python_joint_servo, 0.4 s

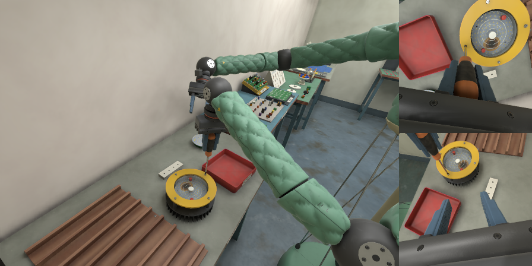R joints 54 51 -61 92 -75 62 121, 833 -241 266, 8 70 -71, 99 -10 0, 50. L joints 47 12 -51 91 44 -110 164, 783 -54 223, 0 0 -100, 94 33 0, 27. Torso joints 885. Base. Camera 841 551 658, -2 -85 -53, -100 -3 9
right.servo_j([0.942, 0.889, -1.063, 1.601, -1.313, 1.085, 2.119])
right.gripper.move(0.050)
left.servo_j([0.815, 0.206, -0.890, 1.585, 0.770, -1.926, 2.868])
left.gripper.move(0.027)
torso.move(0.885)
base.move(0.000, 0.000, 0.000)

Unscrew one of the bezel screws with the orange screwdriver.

left.servo_j([0.831, 0.210, -0.901, 1.592, 0.784, -1.935, 2.814])
left.gripper.move(0.000)
